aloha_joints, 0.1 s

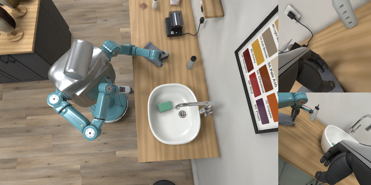R joints 89 4 -78 125 54 -89 78, 312 116 1046, -7 12 -99, 76 65 2, 25, tips 15 26 124, 21 66 125, 4 67 125. L joints -1 33 30 124 0 -113 59, 320 552 910, -1 2 -100, -13 -99 -2, 35, tips 15 -22 124, 21 -72 126, 4 -72 125. Torso joints 305. Camera 671 -85 2260, -22 20 -95, 75 66 -4
[-0.012, 0.576, 0.515, 2.168, 0.006, -1.964, 1.031, 0.37, 0.015, -0.022, 0.124, 0.021, -0.072, 0.126, 0.004, -0.072, 0.125, 1.558, 0.073, -1.360, 2.181, 0.939, -1.545, 1.358, 0.26, 0.015, 0.026, 0.124, 0.021, 0.066, 0.125, 0.004, 0.067, 0.125, 0.305]

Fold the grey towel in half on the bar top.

[-0.019, 0.569, 0.514, 2.159, 0.002, -1.946, 1.034, 0.37, 0.015, -0.021, 0.125, 0.021, -0.072, 0.126, 0.004, -0.072, 0.125, 1.558, 0.073, -1.360, 2.181, 0.939, -1.545, 1.358, 0.26, 0.015, 0.026, 0.124, 0.021, 0.067, 0.125, 0.004, 0.067, 0.125, 0.305]
